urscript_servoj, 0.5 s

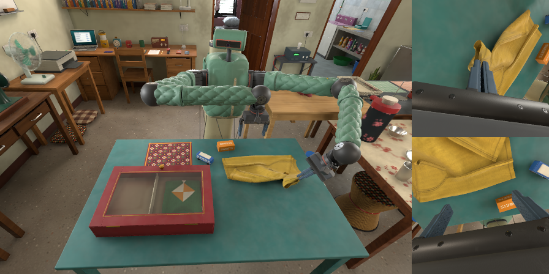R joints 105 25 -87 105 -75 95 -99, 686 48 222, 0 0 -100, 0 -100 0, 110. L joints 110 41 -115 78 138 -76 -32, 894 239 135, -17 -50 -85, -81 -42 40, 3. Torso joints 479. Base. Camera 1438 -239 813, -77 6 -63, 5 100 3
servoj([1.8327, 0.4388, -1.5198, 1.8286, -1.3086, 1.6599, -1.7306]) # right
rq_move(0) # right
servoj([1.9155, 0.7228, -2.0006, 1.3604, 2.4085, -1.3257, -0.5609]) # left
rq_move(249) # left
set_torso([0.479])
set_base([0.000, 0.000, 0.0000])

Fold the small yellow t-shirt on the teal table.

servoj([1.8333, 0.4390, -1.5194, 1.8299, -1.3081, 1.6599, -1.7295]) # right
servoj([1.8008, 0.6288, -1.9725, 1.1497, 2.4710, -1.4320, -0.3963]) # left
rq_move(255) # left
